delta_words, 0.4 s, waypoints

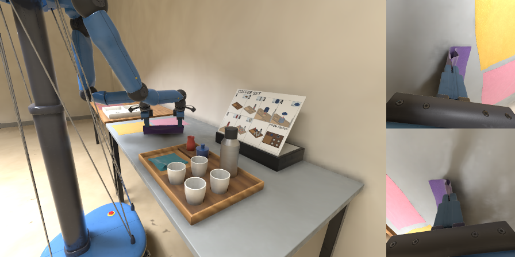R -84 350 1213, -4 94 35, 10 35 -93, 2. L -306 350 1192, -3 93 36, -9 -36 93, 2. Base. Camera 1233, 1 30 96, 100 -2 0

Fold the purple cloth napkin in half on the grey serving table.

R right 3 down 30 near 34 tipaway 5 close 2 L right 3 down 30 near 34 tipaway 5 close 2 B500500500
